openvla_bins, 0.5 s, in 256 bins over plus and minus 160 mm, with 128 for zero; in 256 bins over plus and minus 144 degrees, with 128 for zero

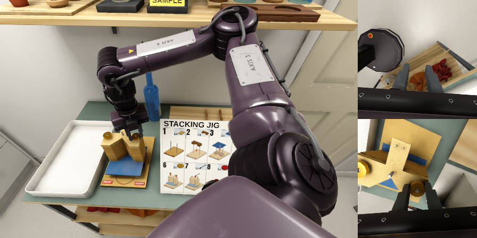R -160 60 604, 0 70 72, 92 -29 28, 29. L -432 359 320, 0 69 72, -75 -48 45, 30. Base. Head -49 46. Camera 1512, 0 -69 -72

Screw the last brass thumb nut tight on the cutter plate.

128 128 127 128 128 128 103 128 128 128 128 128 128 70 128 128 128 128 128
